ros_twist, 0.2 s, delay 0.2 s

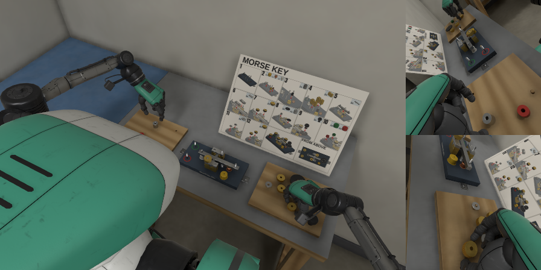R 440 -290 31, 0 0 -100, 63 78 0, 20, tips 15 22 124, 15 72 125, 6 43 74, -10 40 66, -22 39 60. L 541 268 78, 0 0 -100, 3 100 0, 32, tips 15 -15 124, 15 -79 126, 6 -44 74, -10 -40 66, -21 -39 59. Base. Camera -45 -220 849, 58 28 -77, 44 -90 1

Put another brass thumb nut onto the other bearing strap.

right_twist: {linear: {x: 0.000, y: 0.000, z: 0.000}, angular: {x: 0.00, y: 0.00, z: 0.00}}
right_gripper: {position: 0.000}
right_thumb: {thumb_x: 0.005, thumb_y: 0.023, thumb_z: -0.006}
right_index: {index_x: 0.007, index_y: -0.021, index_z: -0.011}
right_middle: {middle_x: 0.000, middle_y: 0.000, middle_z: -0.008}
right_ring: {ring_x: 0.000, ring_y: 0.002, ring_z: -0.007}
right_little: {little_x: 0.004, little_y: 0.002, little_z: -0.011}
left_twist: {linear: {x: 0.000, y: 0.000, z: 0.000}, angular: {x: 0.00, y: 0.00, z: 0.00}}
left_gripper: {position: 0.032}
left_thumb: {thumb_x: 0.000, thumb_y: 0.000, thumb_z: 0.000}
left_index: {index_x: 0.000, index_y: 0.000, index_z: 0.000}
left_middle: {middle_x: 0.000, middle_y: 0.000, middle_z: 0.000}
left_ring: {ring_x: 0.000, ring_y: 0.000, ring_z: 0.000}
left_little: {little_x: 0.000, little_y: 0.000, little_z: 0.000}
cmd_vel: {linear: {x: 0.000, y: 0.000}, angular: {z: 0.00}}
